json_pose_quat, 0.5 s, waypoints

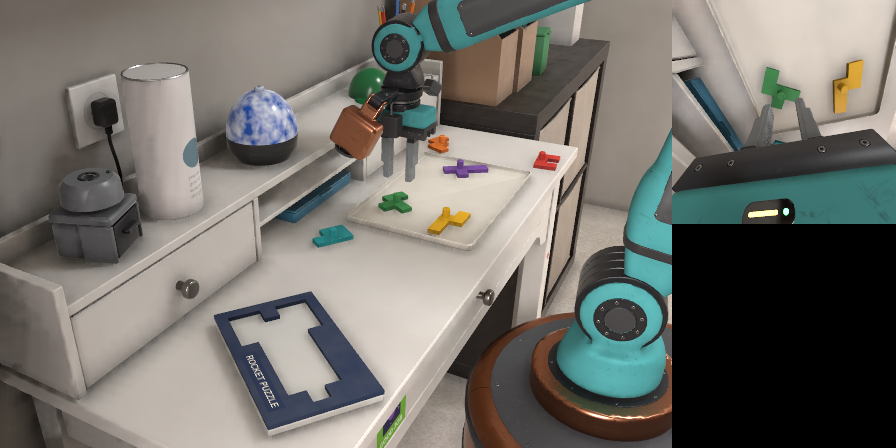R 451 43 72, 0 1 -100, -100 6 0, 32. Camera 18 1093 558, 42 -78 -46, -89 -46 -1
{"arm": {"position": [0.451, 0.043, 0.072], "rotation": [0.001, -0.684, 0.730, 0.004], "gripper": 0.032}}

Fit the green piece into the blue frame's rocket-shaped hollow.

{"arm": {"position": [0.455, 0.040, 0.029], "rotation": [0.000, -0.689, 0.725, -0.001]}}
